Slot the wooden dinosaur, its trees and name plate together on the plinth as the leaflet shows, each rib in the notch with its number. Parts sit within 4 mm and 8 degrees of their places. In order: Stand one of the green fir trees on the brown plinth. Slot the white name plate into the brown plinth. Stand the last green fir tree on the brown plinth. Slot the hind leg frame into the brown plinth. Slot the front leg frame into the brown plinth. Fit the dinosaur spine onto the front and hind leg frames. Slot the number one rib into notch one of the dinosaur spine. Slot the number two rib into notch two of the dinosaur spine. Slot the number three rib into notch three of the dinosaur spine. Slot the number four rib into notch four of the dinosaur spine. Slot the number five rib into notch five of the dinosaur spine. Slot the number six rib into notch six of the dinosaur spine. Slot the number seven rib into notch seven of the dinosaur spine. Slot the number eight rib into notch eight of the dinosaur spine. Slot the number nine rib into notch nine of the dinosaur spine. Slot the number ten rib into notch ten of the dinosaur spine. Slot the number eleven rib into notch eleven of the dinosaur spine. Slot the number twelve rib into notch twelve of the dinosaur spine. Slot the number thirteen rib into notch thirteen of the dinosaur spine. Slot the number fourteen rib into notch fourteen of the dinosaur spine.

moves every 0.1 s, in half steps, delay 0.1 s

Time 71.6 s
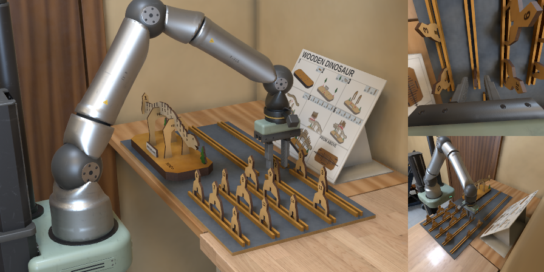C521 R542677657499600500409500458020e465574643

hold
hold
R500500500500500500482
hold
hold
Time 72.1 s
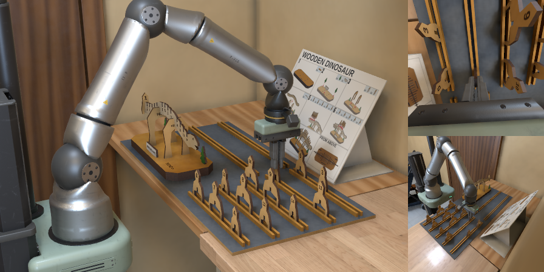C521 R542677657499600500409500458005e465574643

hold
R500496500
R500478500
R497458503
R484450516500492500500
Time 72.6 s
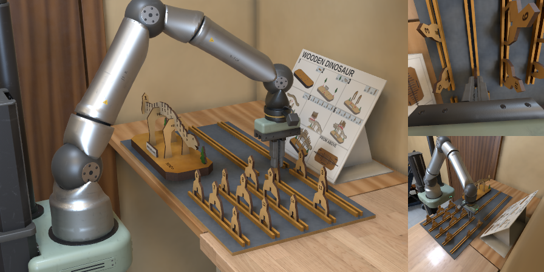C521 R542675657499600500409500458005e464573642

R467450533500482500500
R446452552500474500500
R431456567500466500500
R427458572500464500500
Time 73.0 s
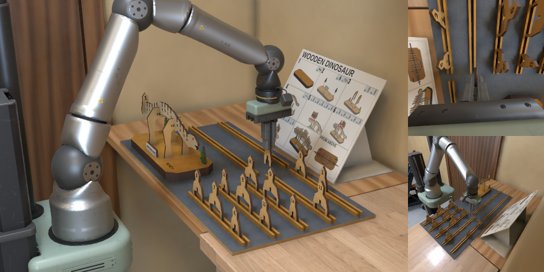C521 R535664664500600500415500447005e456568640

R426458573500464500500
R424458572499462502500
R424458572499462502500
R427458572502464501500
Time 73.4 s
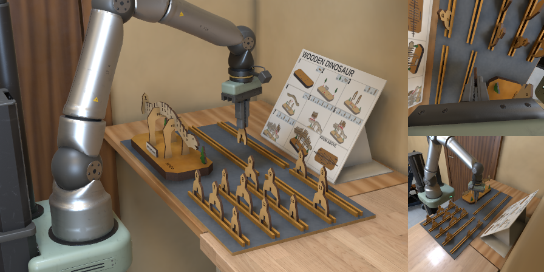C521 R517653681500600500436500423005e444563636

R427458572502464501500
R427460572500462500500
R426462573500462500500
R426464573500462500500
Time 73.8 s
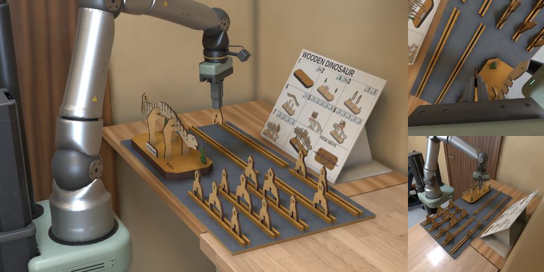C521 R503645695500600500457500410005e440562635

R426466573500462500500
R426472573499464502500
R424476572500464503500
R427482572502462501500
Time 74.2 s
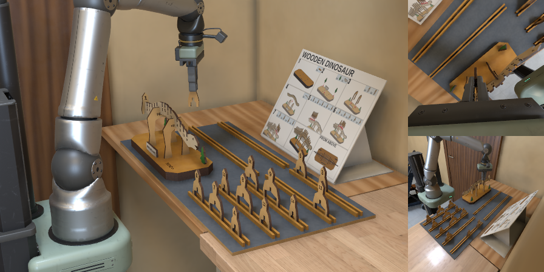C521 R486638711500600499484499401005e436563638

R427488572500462500500e485512534
R426498573500464500500
R423506574500464500500
R425514571502464501500
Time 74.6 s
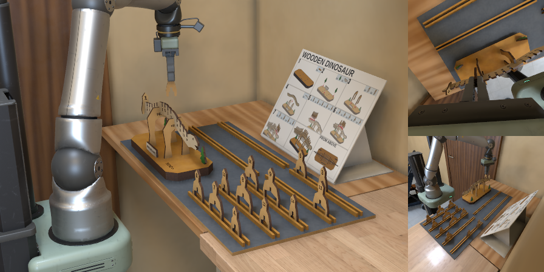C521 R470635728500600499513499401005e434565646

R429522569502464501500
R444528558500470500500
R458530541500478500500
R478528520
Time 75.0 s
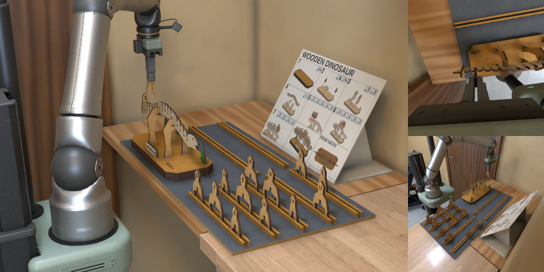C521 R455640742500600499538499407005e432570656

R493524505
R500514500
hold
hold
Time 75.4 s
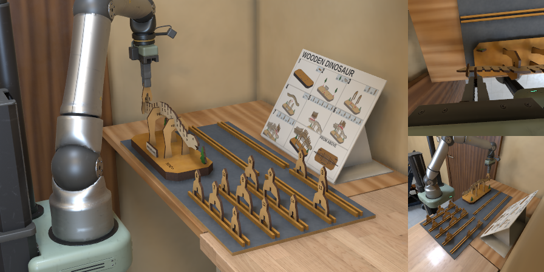C521 R452645745499600499542500409005e432571658

R503506500
R503514500
R502522501
R500524500
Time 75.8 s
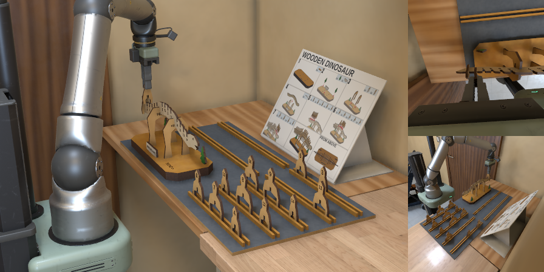C521 R452647745499600499542500409005e432572658

R500524500
R500522500
R500522500
R500520500
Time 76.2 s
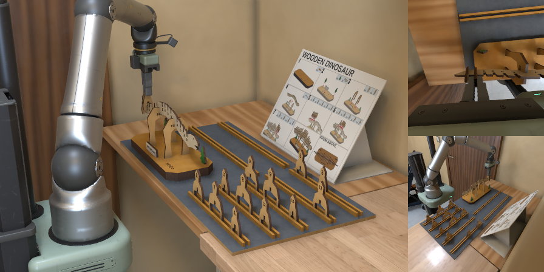C521 R452652745499600499542500409005e432572659

R500516500
R500512500
hold
hold
